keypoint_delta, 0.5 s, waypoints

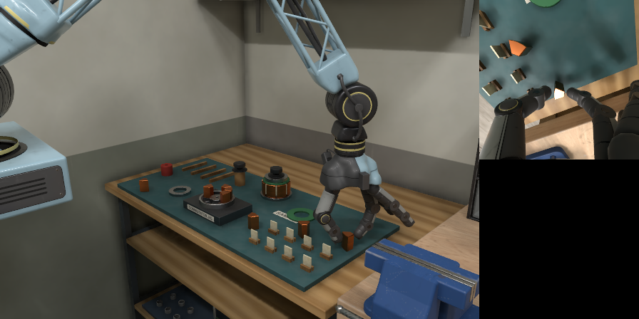R 219 443 823, 4 100 1, 96 -4 27, 28, tips 0 -27 176, 30 125 157, 0 25 178, -30 125 157. Camera 497, -1 32 95, 100 3 0

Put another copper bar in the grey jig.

R500500500515500504485501496t500508500i500500500m500490500r500500500
